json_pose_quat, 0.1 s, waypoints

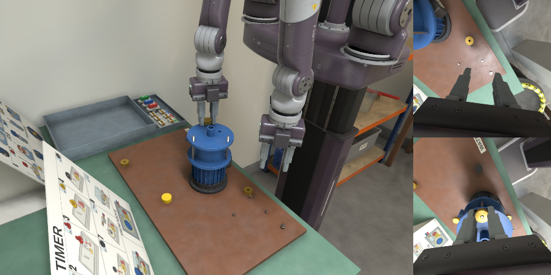R 365 -43 201, 0 0 -100, -95 33 0, 24. L 316 180 175, 1 0 -100, -72 70 -1, 44. Base. Camera 783 547 639, -48 -67 -57, -83 56 3
{"right": {"position": [0.365, -0.043, 0.201], "rotation": [0.002, 0.580, -0.814, 0.001], "gripper": 0.024}, "left": {"position": [0.316, 0.180, 0.175], "rotation": [0.003, -0.389, 0.921, -0.002], "gripper": 0.044}, "base": [0.000, 0.000, 0.000]}

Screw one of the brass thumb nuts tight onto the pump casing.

{"right": {"position": [0.365, -0.042, 0.201], "rotation": [0.002, 0.477, -0.879, 0.000], "gripper": 0.000}, "left": {"position": [0.315, 0.181, 0.175], "rotation": [0.002, -0.391, 0.920, -0.004]}}
